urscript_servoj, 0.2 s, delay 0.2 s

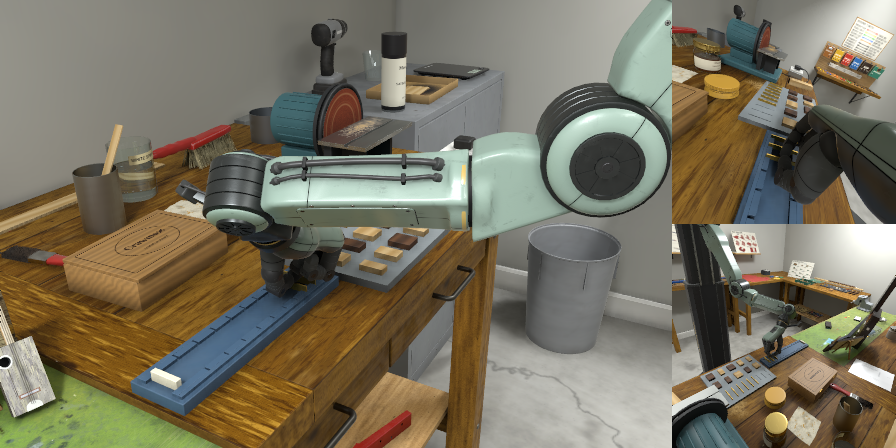R joints -22 24 62 -45 -94 122, 644 49 22, 25 -13 -96, -10 -99 11, 0, tips 22 48 129, 26 64 131, 8 54 76, -13 51 67. Torso joints 809. Base. Camera 151 649 463, 52 -75 -41, -83 -56 -2
servoj([-0.3834, 0.4224, 1.0756, -0.7798, -1.6469, 2.1300])
rq_move(255)
set_thumb([0.022, 0.048, 0.129])
set_index([0.026, 0.064, 0.131])
set_middle([0.008, 0.054, 0.076])
set_ring([-0.013, 0.051, 0.067])
set_torso([0.809])
set_base([0.000, 0.000, 0.0000])

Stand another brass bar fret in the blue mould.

servoj([-0.3817, 0.4272, 1.0649, -0.7790, -1.6411, 2.1334])
set_thumb([0.023, 0.052, 0.127])
set_index([0.026, 0.059, 0.128])
set_middle([0.008, 0.054, 0.075])
set_ring([-0.013, 0.051, 0.068])
